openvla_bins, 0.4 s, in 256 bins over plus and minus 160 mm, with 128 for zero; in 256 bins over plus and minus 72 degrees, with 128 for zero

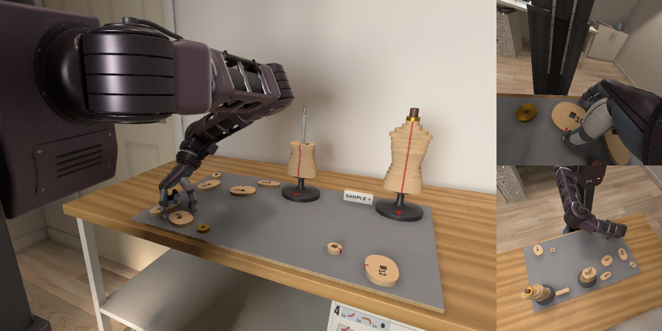R -165 110 729, 21 98 -2, -84 17 -52, 38, tips 13 4 105, 12 73 105, 5 37 62, -8 34 55, -18 32 50. Base. Camera 360, -1 -95 -31

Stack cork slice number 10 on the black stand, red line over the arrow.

128 134 129 128 128 128 97 128 131 128 128 123 128 128 128 128 128 128 128 128 128 128 128 128 128
